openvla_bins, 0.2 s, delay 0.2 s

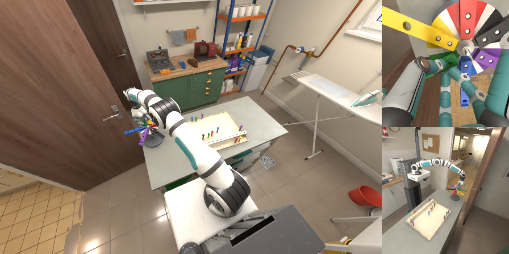R -362 -43 965, -1 63 78, -60 62 -50, 11, tips 0 -12 147, 112 -36 130, 8 11 147, -9 12 147, -113 -36 129. Base. Camera 933, 0 -63 -78

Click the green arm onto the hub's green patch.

128 128 128 128 128 128 0 128 130 128 128 128 128 125 124 130 130 126 128 128 128 128 128 128 128
